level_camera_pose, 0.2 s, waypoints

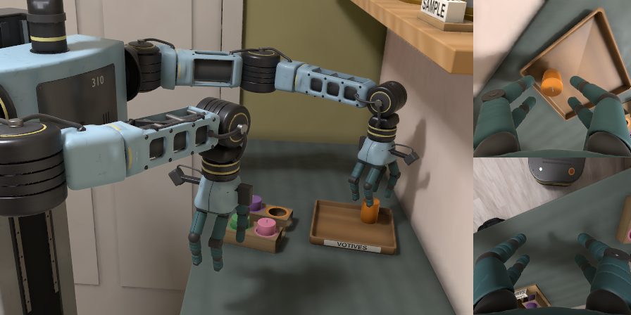R -13 477 750, 1 100 2, 40 -2 92, 74, tips 19 -45 131, 19 45 131, -19 44 131, -19 -44 131. L 321 519 1050, 0 100 0, -76 0 -65, 51, tips 19 33 131, 19 -33 131, -19 -34 131, -19 33 131. Base. Camera 593, 1 39 92, 100 -3 0
R497619437501600502540498592074t500500500i500500500m500500500r500500500 L580630512500600500424500435051t500500500i500500500m500500500r500500500 B500500500

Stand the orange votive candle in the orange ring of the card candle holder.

Ri500501500 L580635513500600500424500435029t500488500i500512500m500512500r500488500
